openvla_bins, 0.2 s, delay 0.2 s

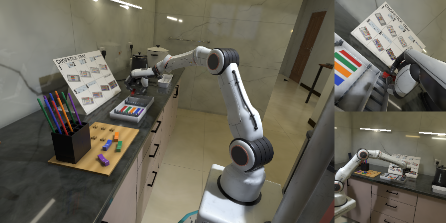R -215 -122 1188, -40 77 51, -91 -41 -9, 2, tips 24 49 155, 27 80 157, 9 64 89, -14 60 80, -31 59 73. Base. Camera 1309, 9 -90 -42

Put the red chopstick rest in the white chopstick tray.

127 135 131 129 127 127 0 128 128 128 128 128 128 128 128 128 128 128 128 128 128 128 128 128 128
